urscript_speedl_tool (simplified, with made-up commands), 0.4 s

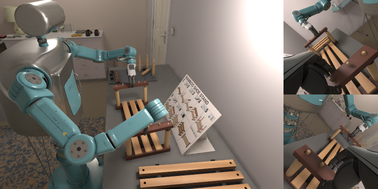R 10 575 565, 2 100 2, -32 -1 95, 31, tips 17 24 124, 21 70 126, 5 69 125. L -73 571 989, -2 100 -2, -24 1 97, 31, tips 16 -23 124, 21 -69 125, 4 -69 125. Base. Camera 767, 0 55 83, 100 0 0

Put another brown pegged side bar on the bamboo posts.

right: speedl(in_tool([0.000, 0.000, 0.000, 0.00, 0.00, 0.00]), a=5)
right: rq_move(212)
right: set_thumb([0.000, 0.000, 0.000])
right: set_index([0.000, 0.000, 0.000])
right: set_middle([0.000, 0.000, 0.000])
left: speedl(in_tool([-0.001, -0.001, 0.001, 0.00, 0.00, 0.00]), a=5)
left: rq_move(212)
left: set_thumb([-0.003, 0.000, 0.000])
left: set_index([0.000, 0.000, 0.000])
left: set_middle([0.000, 0.000, 0.000])
set_base([0.000, 0.000, 0.000])
